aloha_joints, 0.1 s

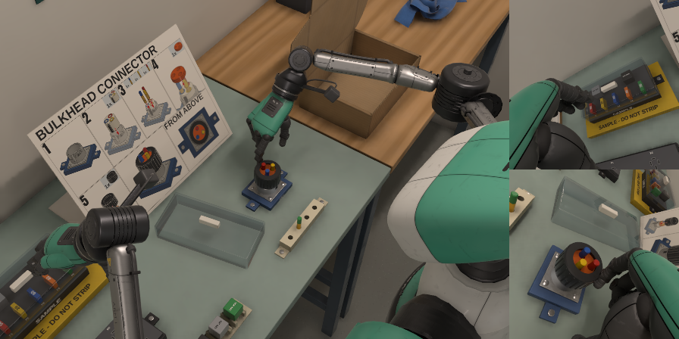R joints 85 49 -75 77 113 -74 -63, 556 -192 70, -1 1 -100, 7 100 1, 41, tips 15 8 124, 14 83 125, 7 45 63, -10 43 56, -22 42 50. L joints 82 62 -44 107 60 -99 46, 536 319 251, -1 1 -100, -96 -27 0, 96, tips 15 12 123, 21 -106 124, 4 -106 125, -13 -107 122, -28 -104 102. Torso joints 238. Camera 25 539 1079, 40 -51 -77, -78 -62 0
[1.425, 1.074, -0.776, 1.860, 1.050, -1.734, 0.807, 1.00, 0.015, 0.012, 0.123, 0.021, -0.106, 0.124, 0.004, -0.106, 0.125, -0.013, -0.107, 0.122, -0.028, -0.104, 0.102, 1.475, 0.856, -1.316, 1.352, 1.981, -1.294, -1.096, 0.43, 0.015, 0.008, 0.124, 0.014, 0.083, 0.125, 0.007, 0.045, 0.063, -0.010, 0.043, 0.056, -0.022, 0.042, 0.050, 0.238]

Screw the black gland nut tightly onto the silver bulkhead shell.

[1.424, 1.077, -0.776, 1.859, 1.051, -1.732, 0.806, 1.00, 0.015, 0.012, 0.123, 0.021, -0.106, 0.124, 0.004, -0.106, 0.125, -0.013, -0.107, 0.122, -0.028, -0.104, 0.102, 1.445, 0.959, -1.299, 1.471, 1.990, -1.288, -1.089, 0.39, 0.014, 0.009, 0.124, 0.016, 0.077, 0.125, 0.007, 0.045, 0.063, -0.010, 0.043, 0.056, -0.022, 0.042, 0.051, 0.238]
